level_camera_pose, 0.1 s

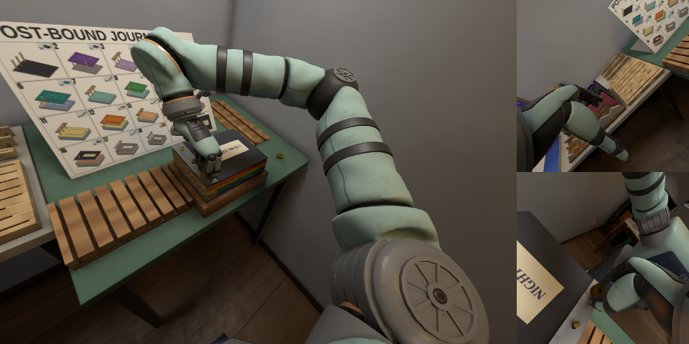R -46 294 277, 0 100 0, 73 0 -69, 10, tips 13 24 104, 13 56 105, 5 37 53. L -384 177 -74, 0 100 0, 68 0 -73, 81, tips 13 10 103, 18 -89 104, 3 -90 105. Base. Head -44 32. Camera 410, 16 69 71, 97 -22 0
R488573319500600500573500431010t500500500i500500500m500500500 L404544231500600500568500427081t500500500i500500500m500500500 B500500500 E500500

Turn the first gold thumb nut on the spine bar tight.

R489573319500600500535500406000t502512496i502488497
